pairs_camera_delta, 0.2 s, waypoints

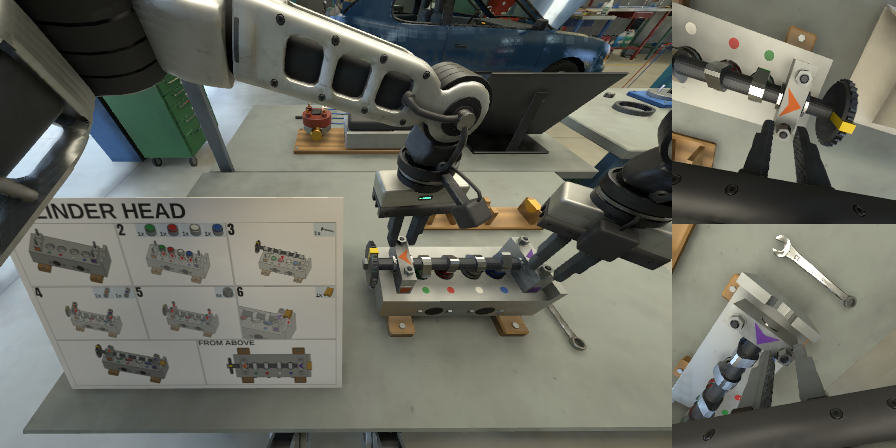R 322 64 337, 0 68 73, 79 45 -42, 22. L 111 22 377, 0 69 73, -100 7 -6, 22. Base. Head 0 47. Camera 436, 0 -68 -73

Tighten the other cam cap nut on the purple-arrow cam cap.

R: position x=+0 y=+0 z=+0 rotation rx=+0.0 ry=-19.6 rz=-21.0 | L: position x=+0 y=+0 z=+0 rotation rx=+0.0 ry=-19.4 rz=-20.8 | base forward=+0 left=+0 turn_left=+0.0
